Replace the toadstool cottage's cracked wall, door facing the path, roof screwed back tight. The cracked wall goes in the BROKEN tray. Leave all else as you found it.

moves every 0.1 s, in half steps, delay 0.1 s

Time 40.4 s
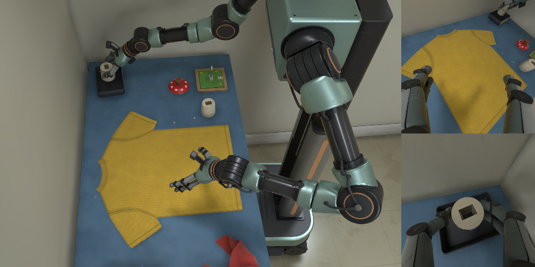C555 R407811546431573504505500600046t500467645i512528646m488532647e524743542 L493783416445571545553488584126t500575645i512426647m488426647e597721362

R502534499
R502514499499500498500
hold
hold
R504498502
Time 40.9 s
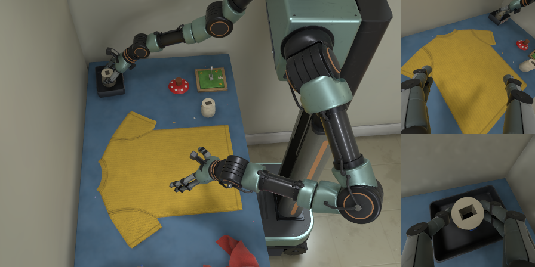C555 R407817546432574503506500600046t500467645i512528646m488532647e518740541 L493783416445571545553488584126t500575645i512426647m488426647e597721362

Ri500492499m500490498
hold
R501500502
R503504501
R503508501
R503508501
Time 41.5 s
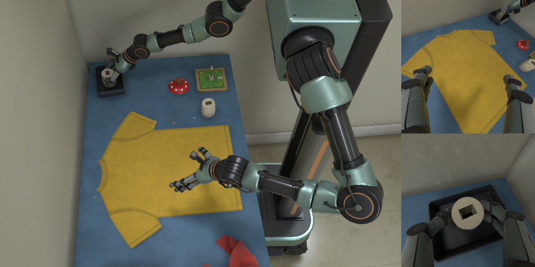C555 R407818546432574503506500600046t500467645i512528647m488532647e518739541 L493783416445571545553488584126t500575645i512426647m488426647e597721362

R503498501t500506499i500496499m500495499
Rt500501500i500501500m500500501
Rt500499500i500502500m500502500
Rt500497500i500503500m500503500
Rt500496500i500504500m500504500
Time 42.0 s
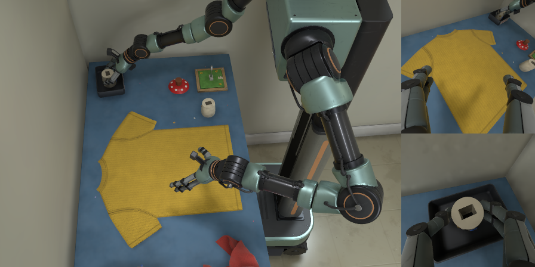C555 R407818546433574504506500600048t500466645i512529647m488533647e517739541 L493783416445571545553488584126t500575645i512426647m488426647e597721362

Rt500492500i500511500m500507500
Rt500488500i500516500m500511500
Rt500491500
hold
R501496502
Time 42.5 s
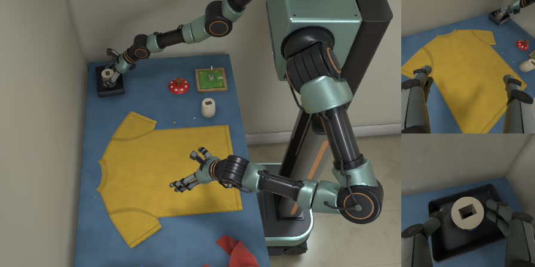C555 R407819546433574503506500600072t500454645i512543647m488544647e517739541 L493783416445571545553488584126t500575645i512426647m488426647e597721362

R501476502
R503452501500498500500
R515440497501492497500
R531438492503486493500
R554436484504474488500
